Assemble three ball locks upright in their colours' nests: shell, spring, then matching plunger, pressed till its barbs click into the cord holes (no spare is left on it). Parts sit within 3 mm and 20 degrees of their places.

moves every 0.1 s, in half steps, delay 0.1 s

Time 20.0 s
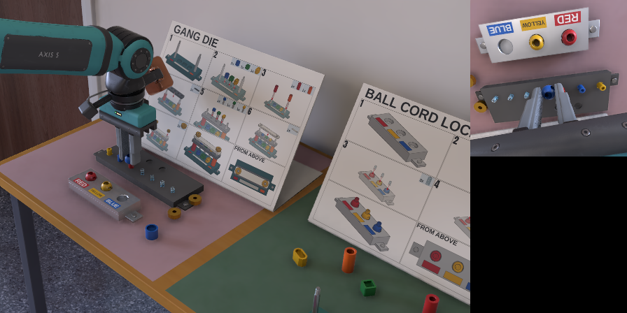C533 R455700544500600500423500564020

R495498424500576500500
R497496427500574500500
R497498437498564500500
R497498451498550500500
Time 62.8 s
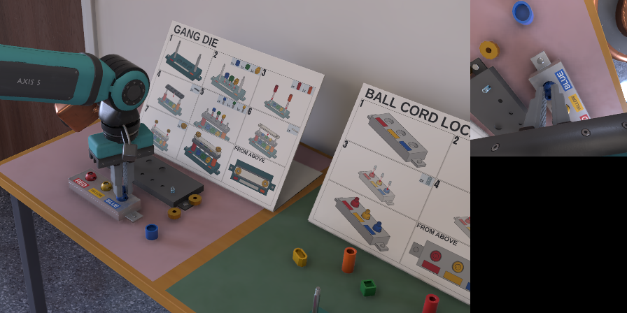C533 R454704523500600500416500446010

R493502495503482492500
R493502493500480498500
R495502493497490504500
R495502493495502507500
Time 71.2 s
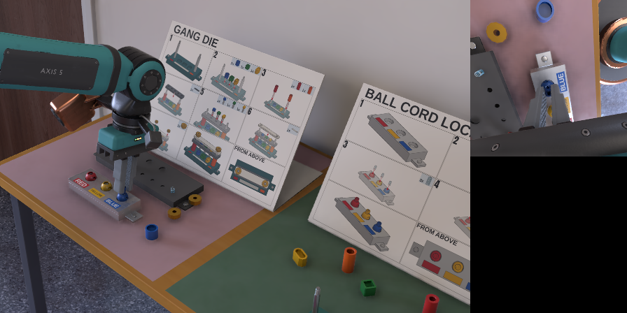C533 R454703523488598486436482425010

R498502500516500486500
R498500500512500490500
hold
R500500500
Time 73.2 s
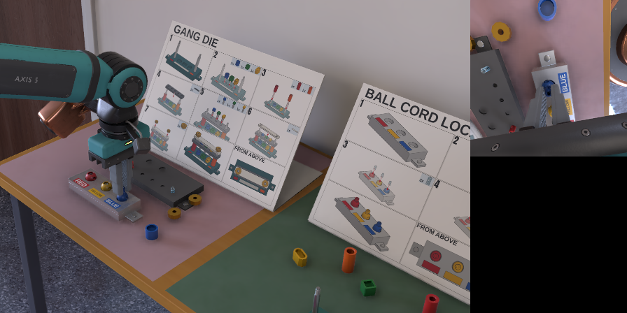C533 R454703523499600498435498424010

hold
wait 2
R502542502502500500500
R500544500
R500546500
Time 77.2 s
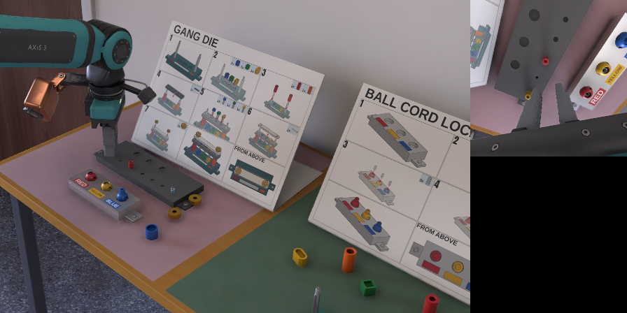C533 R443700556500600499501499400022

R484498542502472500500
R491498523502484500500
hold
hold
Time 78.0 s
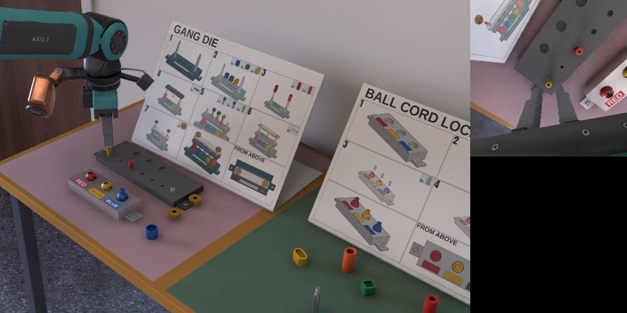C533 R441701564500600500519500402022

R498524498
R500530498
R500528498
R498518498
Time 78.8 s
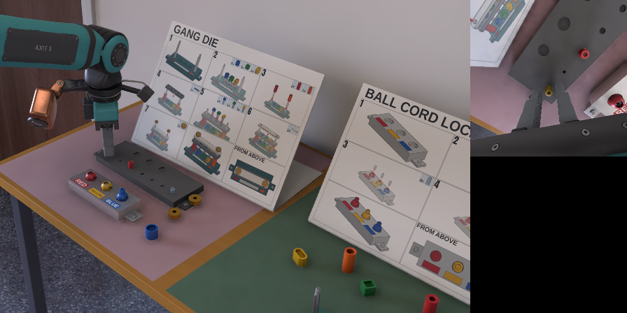C533 R441707564500600500519500402022

hold
hold
hold
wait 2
R498476498
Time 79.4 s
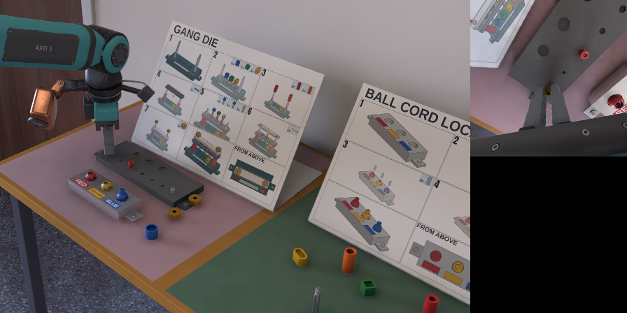C533 R441707564500600500519500402010

R499456496500502500500
R501448482494514499500
R503458464488528498500
R506476442480544499500
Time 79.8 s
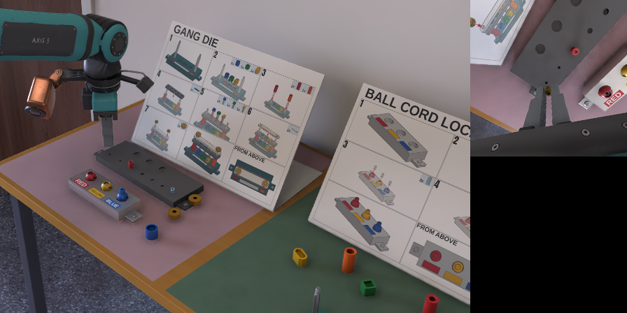C533 R441700562500600498514498401010

R509488426476558500500
R510496417473566502500
R510500415473566504500
R511504413473566508500
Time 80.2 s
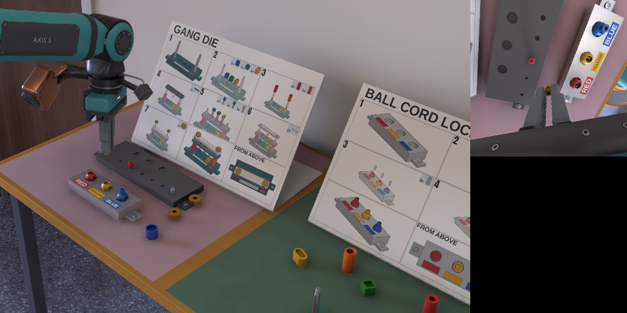C533 R443698549496599484477483404010

R510508417474564512500
R511512427478556513500
R506510442482544510500
R504508462489528506500
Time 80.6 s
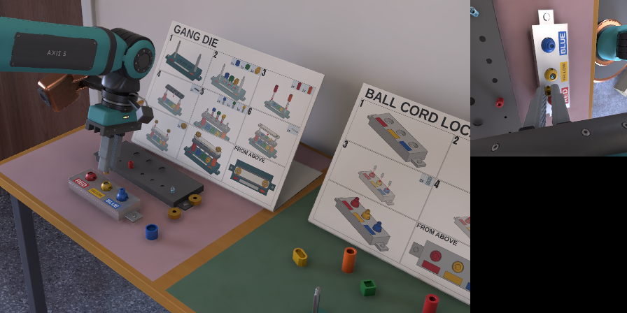C533 R445700535480594474445467423010

R501504480493516503500
hold
hold
hold
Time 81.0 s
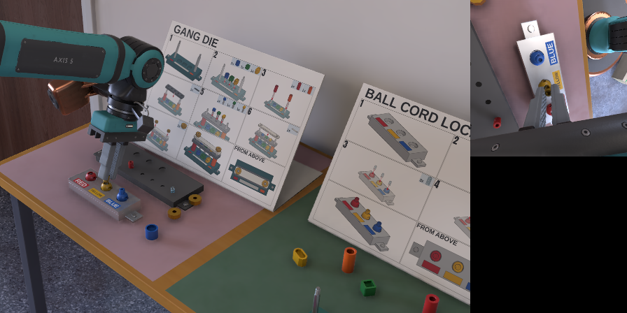C533 R445701531475593472438463431010

R498500500
R498504500
R498504500
R498504500
R500500500505500497500
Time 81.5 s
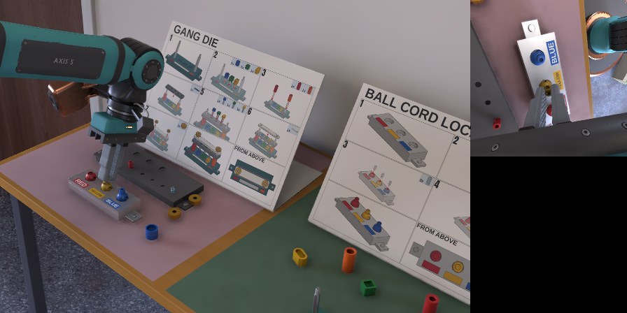C533 R445702531475593472438463431010

R500500500507500493500
R500500500514500488500
R500500500518500484500
R500500500523500481500
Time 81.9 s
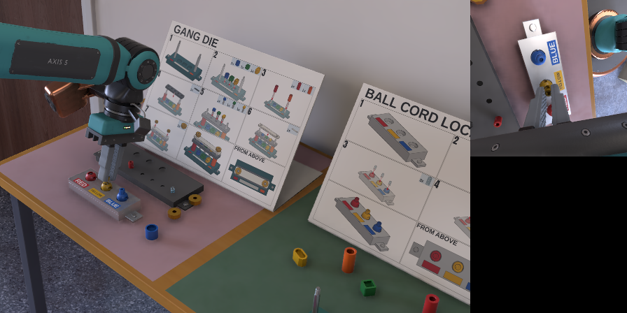C533 R445702531480595477437469429010

R500500500523500481500
R500500500521500481500
R500500500519500483500
R500502500516500484500
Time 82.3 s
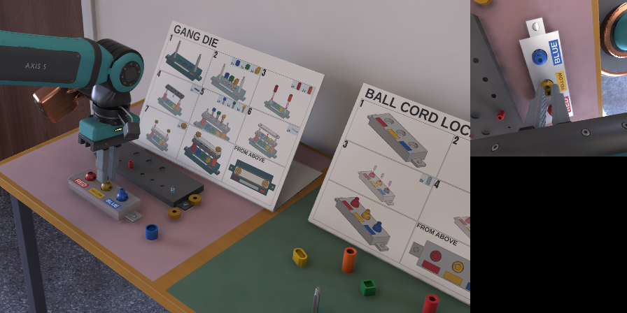C533 R445702531490599489434486426010

R500502500514500488500
hold
R502504502507500497500
hold
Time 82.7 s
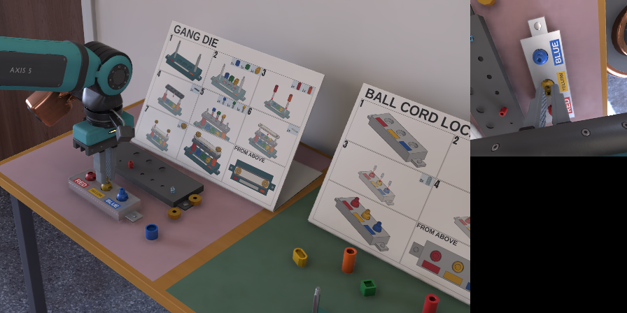C533 R445702531497600496434495425010

hold
hold
R502500500491500507500
R502498502479500517500
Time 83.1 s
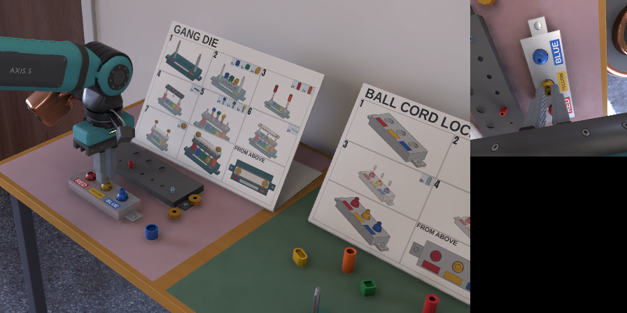C533 R445702531496600496434494425010

R502498502472500524500
R502498502472500524500
R500500500482500516500
hold
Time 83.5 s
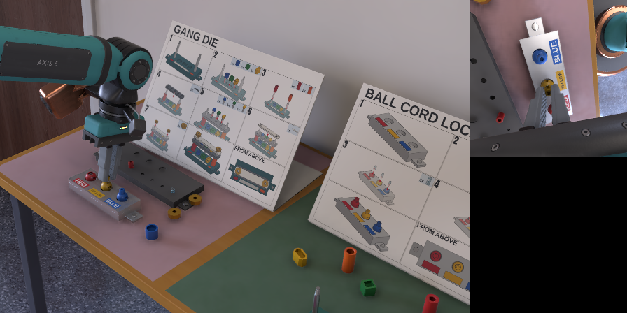C533 R445702532482596480436473428010

hold
hold
hold
hold
R498500498511500492500
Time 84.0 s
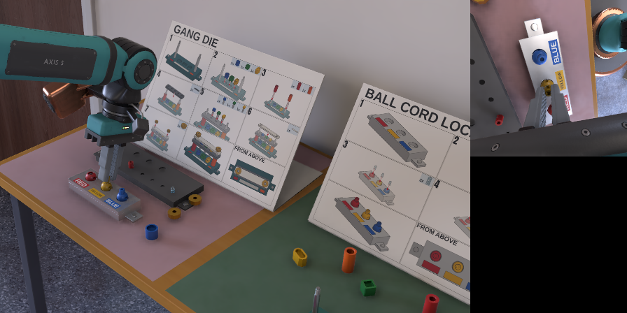C533 R445702532481596478436471429010

R498502498523500481500
R499506496530500474500
R500510498528500474500
R502518500521500481500
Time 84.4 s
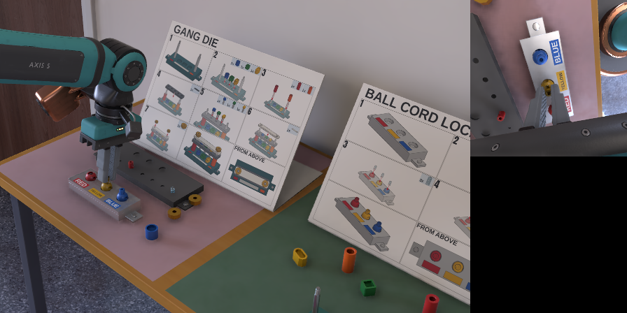C533 R445702531490599489434485426010

R504526503512500490500
R504536503
R504542503503500496500
R504544503
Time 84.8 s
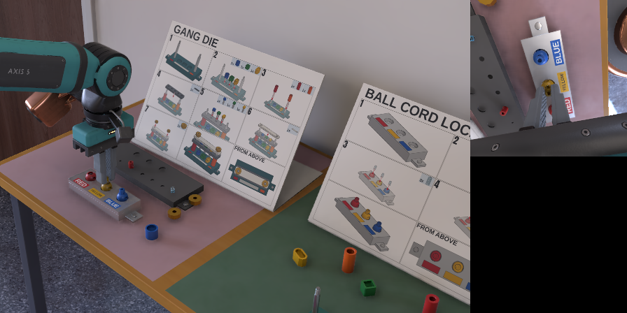C533 R445702531497600498434496425010

hold
hold
R506544501
R508544499
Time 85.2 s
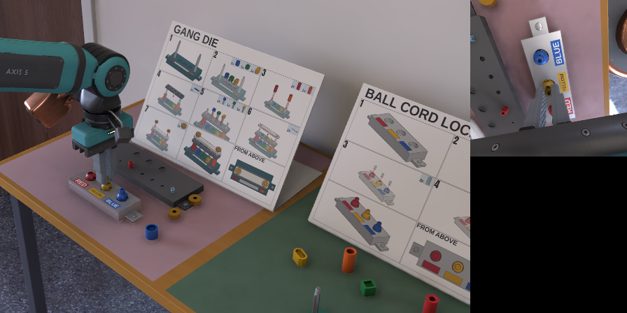C533 R445703531498600498434498425010

hold
R508544499
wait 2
R502522498
R498504500498500500500
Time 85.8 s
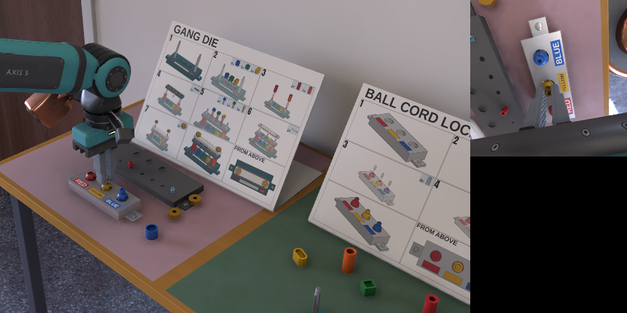C533 R445703531498600499434497425010

R496500499
R496498497498500502510
R498498498500500500504
hold
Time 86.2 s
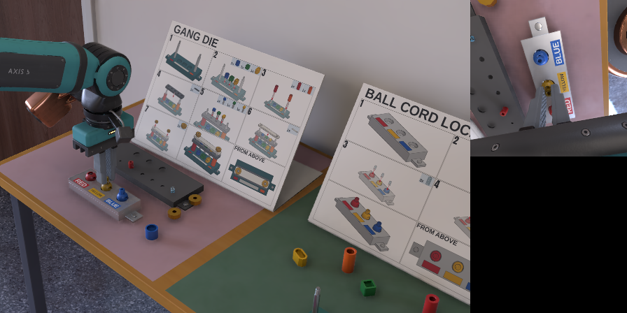C533 R445703531498600497433496425010

R498504498
R498512498
R498518498
R498520498
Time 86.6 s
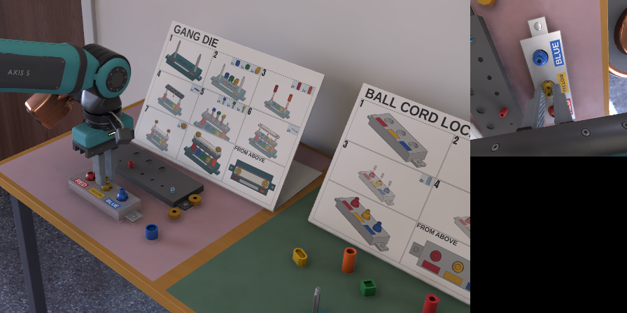C533 R445704531498600497433496425014

R496518497
R496518497500500502486
hold
hold
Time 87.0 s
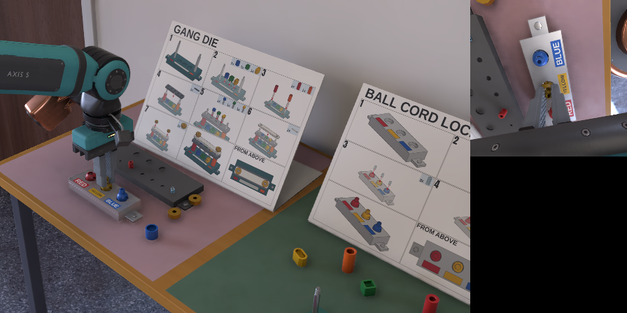C533 R445704531498600498434497425010

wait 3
R496516497
R496504497
R498494498
R498490498
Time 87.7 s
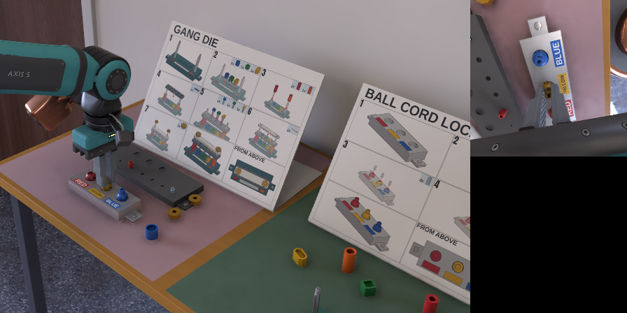C533 R445704531498600497434497425010

hold
hold
hold
R498498500
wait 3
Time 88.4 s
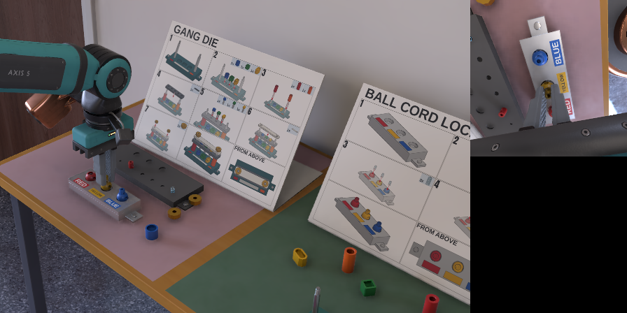C533 R445703531497600497434496425010

R500502500493500505500
R500508500486500512500
R504518503482500516500
R506522503482500516500
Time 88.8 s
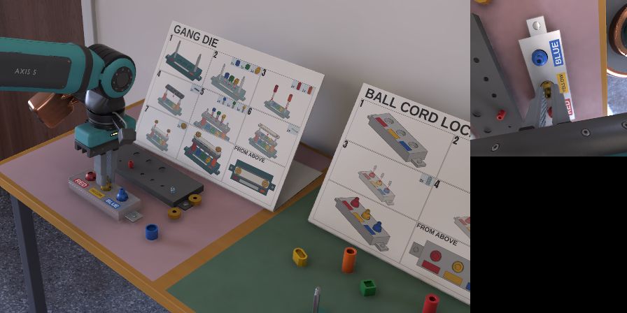C533 R445704531493599492434489426010

R509526505488500510500
R511530506
R513530508
R515532508
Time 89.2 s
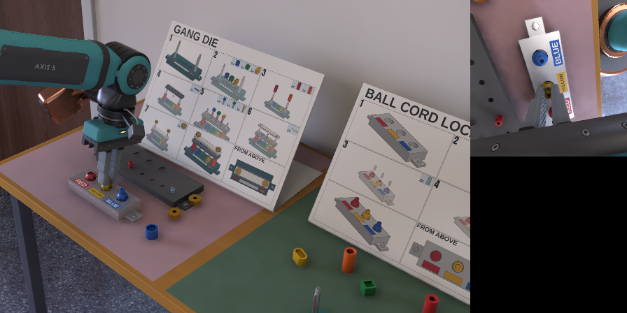C533 R445704531484597484435478427010

hold
hold
R509530505
hold
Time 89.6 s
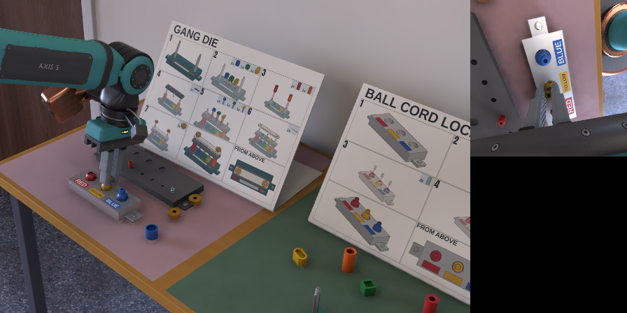C533 R446704532484597484435477427010

hold
R502520500
R498512498
R496508497512500488500
R496504497519500481500
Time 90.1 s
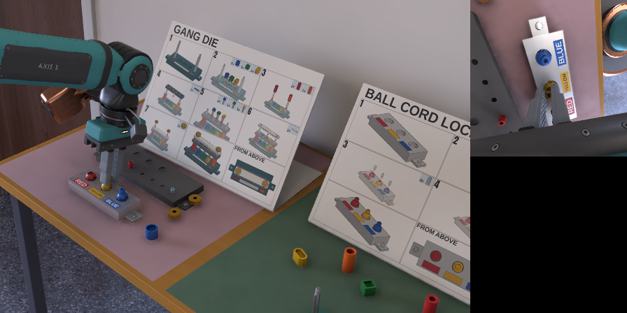C533 R446704532485598484435478427010

R497504495526500475500
R497502495528500476500
R497500495520500485500
R498496498
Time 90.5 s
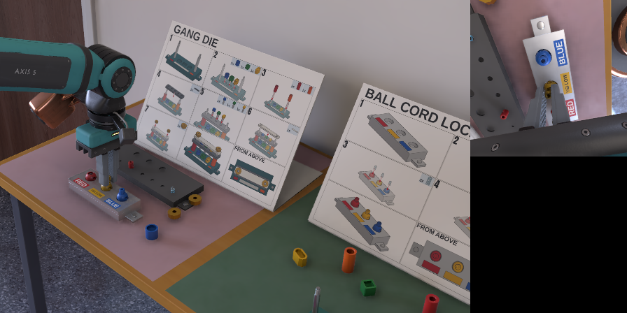C533 R446704532498600498434497425010

R498492498500500500500
R498486498498500502500
R498484498
R498486498
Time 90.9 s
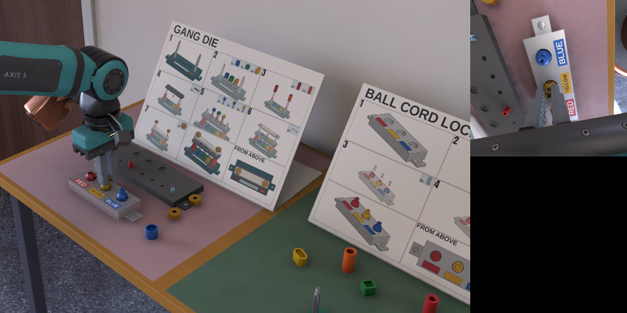C533 R445703532500600501434501425010

R498490498
hold
hold
hold
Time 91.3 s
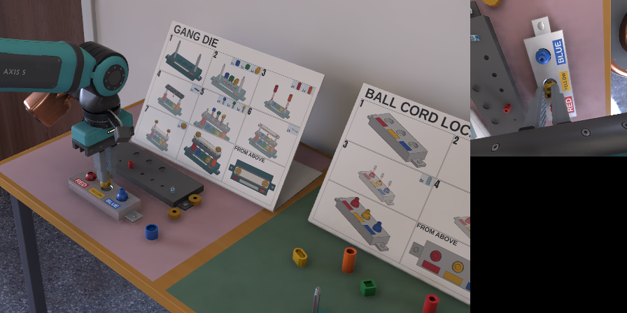C533 R445702531500600500433500425010

R500506500
R500514500
R500516500
R498512498500500500510
R498504498500500500503
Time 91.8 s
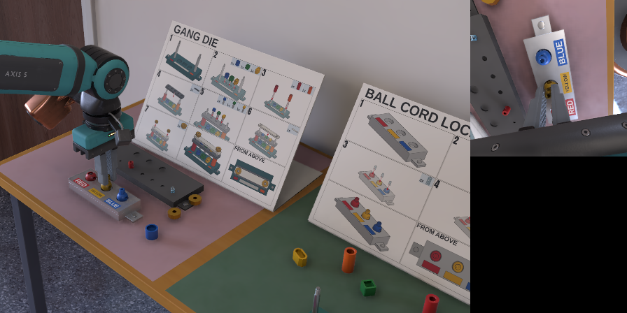C533 R446704532500600500433500425010

hold
R498496500
R498492500
hold
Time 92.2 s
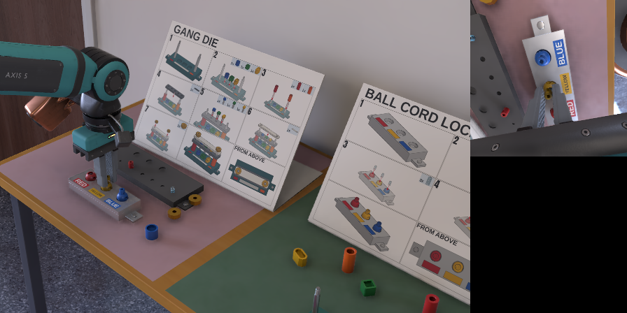C533 R445704532500600500433500425013

hold
hold
R500498498500500500487
hold
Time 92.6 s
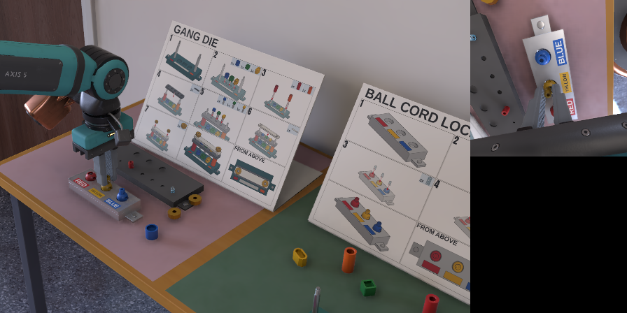C533 R445704532500600500433500425013

hold
hold
R498504498503500496500
R495516495507500493500
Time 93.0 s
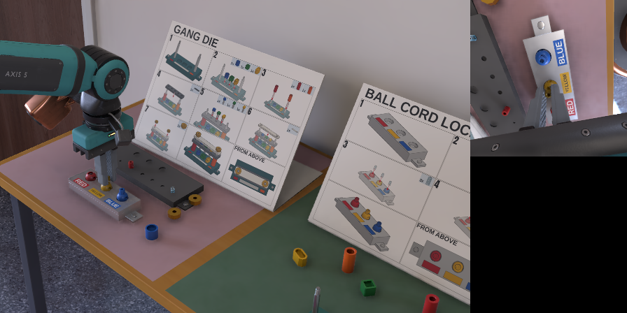C533 R445704532500600500433500425010

R493526493510500489500
R491534491509500491500
R492538489507500495500
R490538488
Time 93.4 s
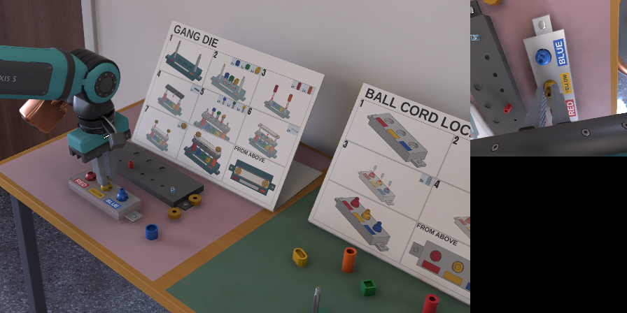C533 R445704531506600507434509426010

hold
R490538486
hold
hold
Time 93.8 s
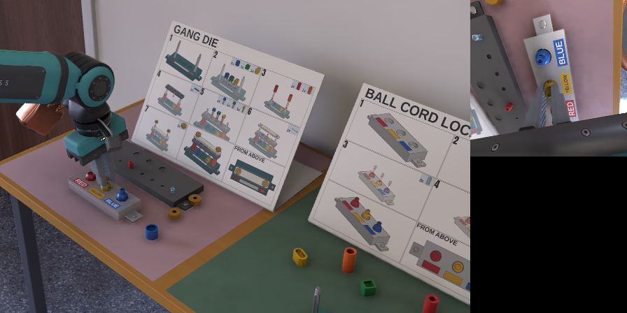C533 R445704531509599510434514426010

hold
hold
R488538486
hold
R488538484
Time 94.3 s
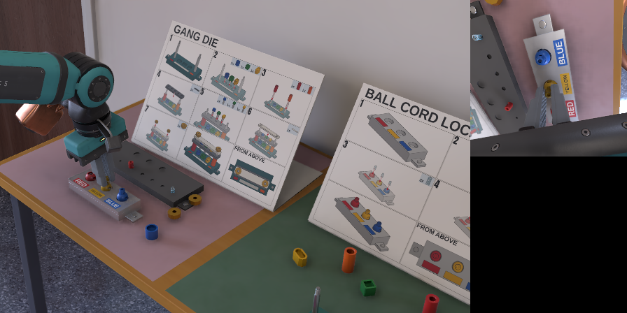C533 R445704531509599511434514426010

hold
hold
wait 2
R486536484
hold
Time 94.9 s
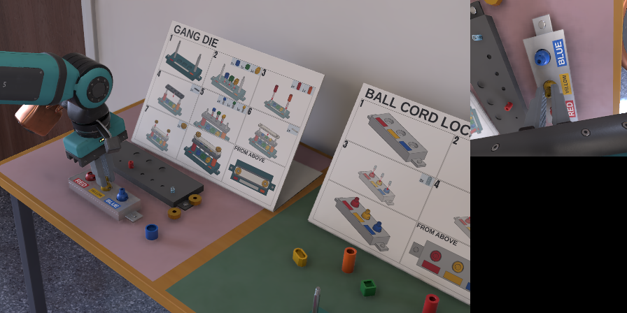C533 R445704531510599511434515426010

hold
R486538484
hold
R486538484
hold
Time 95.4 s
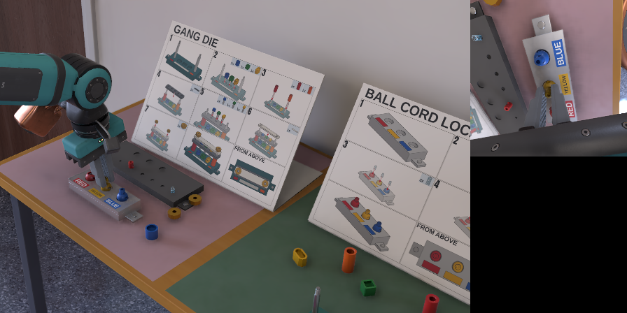C533 R445704531510599512434516426010

hold
R484538482
hold
hold
hold
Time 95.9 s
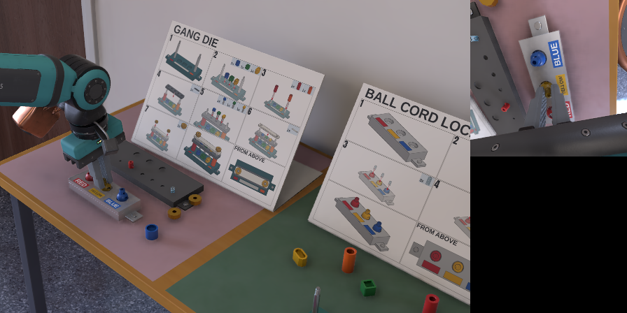C533 R444704530510599511434515426010

R490536488
hold
hold
R495524493
R498512498491500509500
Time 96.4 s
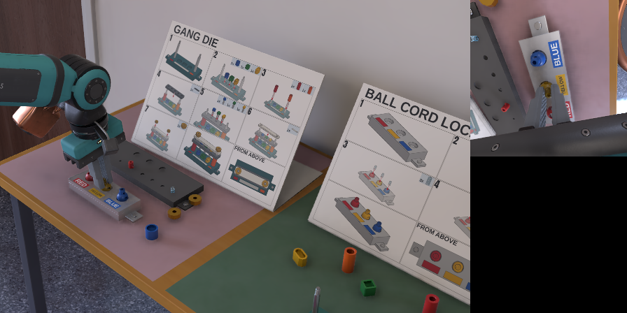C533 R444704530509599511434514426010

R502508500482500516500
R503506505472500524500
R505508505468500528500
R505508507468500528500
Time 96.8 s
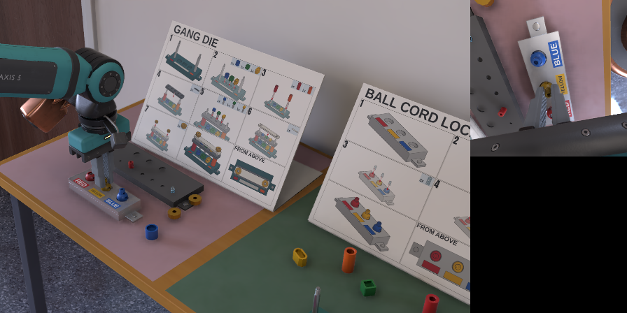C533 R444704530499600499434498425010

R507512509472500526500
R508514511475500521500
R508514511486500512500
R508516511
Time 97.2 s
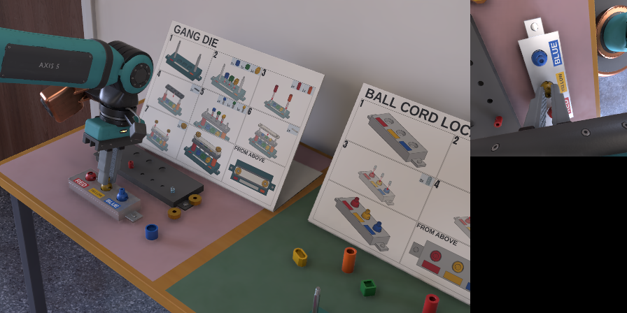C533 R445704531481596479436472428010

R509516509
hold
hold
hold
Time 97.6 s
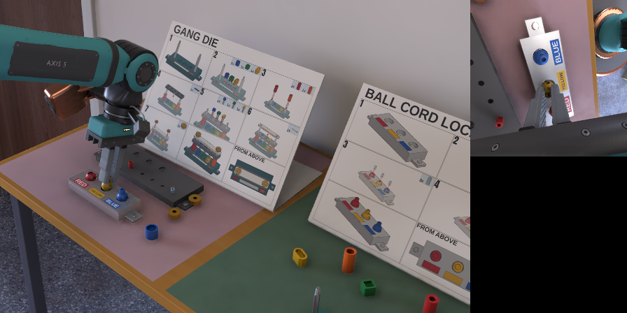C533 R445704532480595477437470429010

R502516502511500492500
R499516496516500486500
R497520493523500479500
R497524493526500477500
R497528495527500478500
